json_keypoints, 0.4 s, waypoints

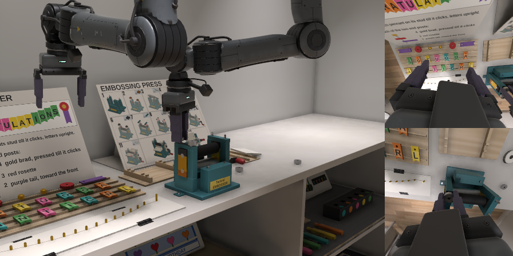R 217 0 155, 0 0 -100, 33 -94 0, 23. L 400 246 253, 10 0 -99, -29 -96 -3, 94. Base. Camera -635 790 413, 70 -69 -20, -70 -71 1
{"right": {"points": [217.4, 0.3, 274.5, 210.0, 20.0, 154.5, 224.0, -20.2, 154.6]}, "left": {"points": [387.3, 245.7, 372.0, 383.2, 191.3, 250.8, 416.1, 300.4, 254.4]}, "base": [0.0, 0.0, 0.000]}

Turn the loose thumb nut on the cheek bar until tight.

{"right": {"points": [217.9, 1.6, 275.1, 227.9, 16.8, 155.0, 208.0, -15.3, 155.2]}, "left": {"points": [387.1, 246.2, 372.2, 383.1, 191.7, 251.0, 415.9, 300.8, 254.6]}, "base": [0.0, 0.1, 0.000]}
